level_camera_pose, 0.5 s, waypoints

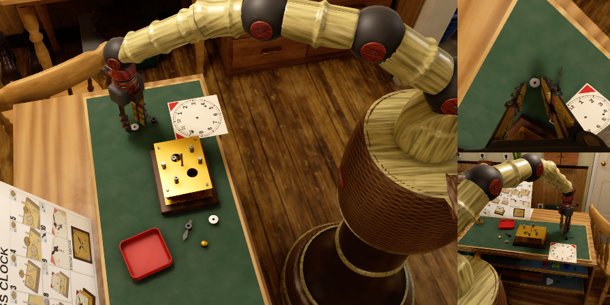R -254 1165 909, 0 100 -1, 60 1 80, 37. Base. Camera 1220, 2 82 57, 100 -3 0
R437791477500600499560501580037 B500500500

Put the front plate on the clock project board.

R450773463500600500580500560085
